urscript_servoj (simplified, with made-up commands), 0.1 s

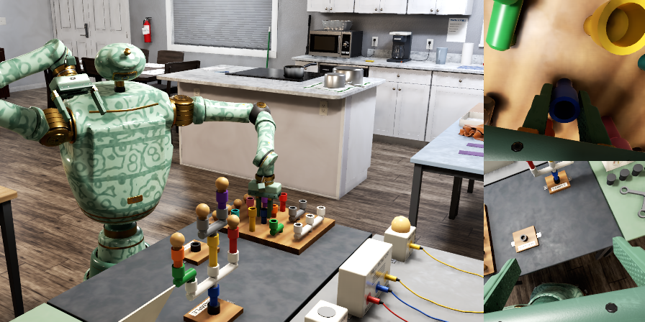R joints 148 62 -68 140 -101 120 -147, 291 -204 459, 60 14 -78, 23 -97 0, 110. L joints 88 73 -103 110 102 -82 3, 417 383 36, 0 0 -100, -86 -51 0, 29. Torso joints 302. Base. Camera 1771 -721 781, -77 57 -30, 59 81 1
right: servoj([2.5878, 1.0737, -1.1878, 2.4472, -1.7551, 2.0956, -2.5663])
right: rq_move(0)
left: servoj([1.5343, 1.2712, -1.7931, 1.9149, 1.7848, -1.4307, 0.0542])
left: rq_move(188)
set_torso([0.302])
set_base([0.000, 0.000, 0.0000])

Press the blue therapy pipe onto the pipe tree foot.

left: servoj([1.5364, 1.2679, -1.7931, 1.9125, 1.7891, -1.4375, 0.0573])
left: rq_move(254)
set_base([0.000, 0.000, -0.0001])
